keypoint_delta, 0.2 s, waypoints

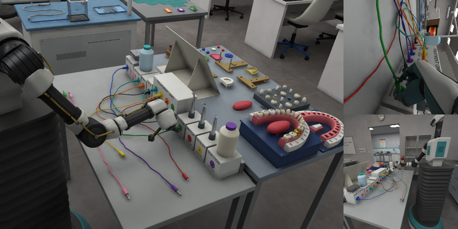R 101 970 1297, 58 73 36, -53 0 85, 11, tips 15 28 124, 15 66 126, 7 42 72, -10 41 65, -22 40 58. Base. Camera 1022, 5 57 82, 100 -9 0

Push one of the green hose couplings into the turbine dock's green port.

R496502498505498498501498506t500500500i500500500m500500501r500499501l501500501 B500500500
